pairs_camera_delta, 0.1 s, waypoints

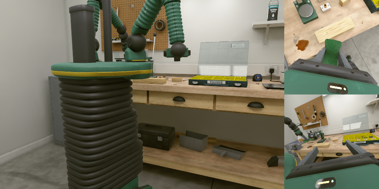R 200 -234 1240, 13 -10 99, 99 -1 -13, 110. L -78 -269 1725, 30 86 41, 45 25 -86, 48. Base. Camera 879, -1 -98 -17

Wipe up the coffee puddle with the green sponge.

R: position x=+0 y=+0 z=+0 rotation rx=+0.0 ry=+0.0 rz=-0.1 | L: position x=+0 y=+0 z=+0 grip=-2 | base forward=+0 left=-1 turn_left=+0.0
